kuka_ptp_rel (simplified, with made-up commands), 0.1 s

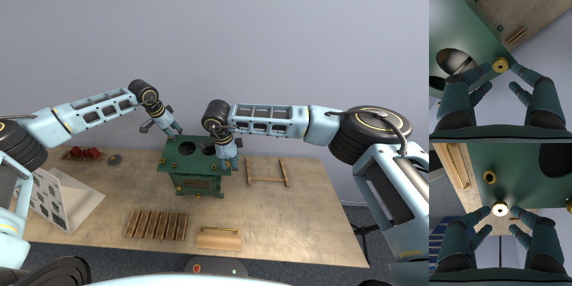R joints 89 13 -98 90 -94 96 -101, 439 -38 307, -1 -26 -97, 100 -4 0, 31, tips 19 -23 131, 19 24 132, -19 23 131, -19 -23 131. L joints 84 46 -90 85 -94 70 88, 577 210 308, 20 -17 -97, 66 75 0, 31, tips 19 24 131, 19 -23 131, -19 -23 131, -19 24 131. Torso joints 848. Base. Camera 132 6 783, 64 4 -77, 6 -100 0

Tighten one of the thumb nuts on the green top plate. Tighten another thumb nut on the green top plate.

R: PTP_REL {A1 0.63, A2 0.93, A3 -0.74, A4 2.17, A5 -2.01, A6 -2.13, A7 -9.79}
L: PTP_REL {A1 0.51, A2 -0.78, A3 -0.90, A4 0.30, A5 -2.64, A6 1.11, A7 13.38}
L: GRIP(30.9)
